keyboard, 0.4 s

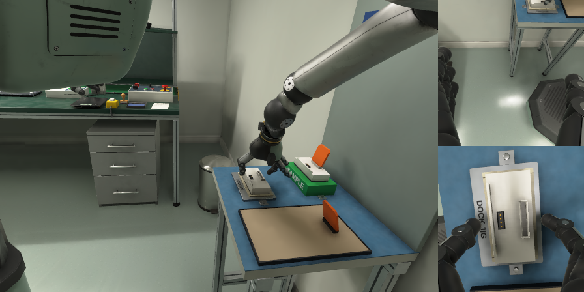R 143 367 670, -7 91 40, 99 0 16, 72, tips 0 -46 145, 23 103 129, 0 44 146, -23 99 132. L -403 162 792, 83 55 6, 7 0 -100, 126, tips 0 76 145, 23 -74 147, 0 -74 147, -23 -74 147. Base. Camera 425, 3 40 92, 100 -7 0

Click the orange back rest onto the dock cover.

R> d23 r26 s25 k3 e13 index 0 1 -1
